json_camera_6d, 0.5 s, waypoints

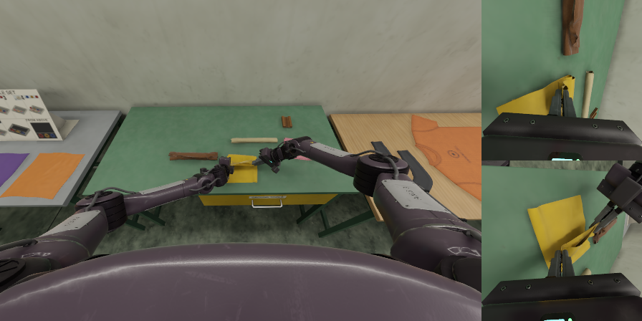R 76 14 853, -69 28 67, -70 -50 -51, 2. L -66 18 850, 12 -23 97, 11 -96 -24, 3. Base. Head 0 56. Camera 1642, 0 -55 -83
{"right": {"position": [0.076, 0.014, 0.853], "rotation": [-0.194, 0.819, -0.540, -0.699, -0.502, -0.510], "gripper": 0.002}, "left": {"position": [-0.066, 0.018, 0.850], "rotation": [-0.987, -0.134, 0.088, 0.109, -0.964, -0.242], "gripper": 0.003}, "base": [0.000, 0.000, 0.000], "head": [-0.002, 0.978]}

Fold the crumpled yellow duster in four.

{"right": {"position": [0.077, 0.044, 0.842], "rotation": [-0.170, 0.821, -0.546, -0.716, -0.483, -0.504], "gripper": 0.000}, "left": {"position": [-0.066, 0.046, 0.840], "rotation": [-0.987, -0.131, 0.089, 0.112, -0.975, -0.194], "gripper": 0.001}, "base": [0.000, 0.000, 0.000], "head": [-0.002, 0.978]}
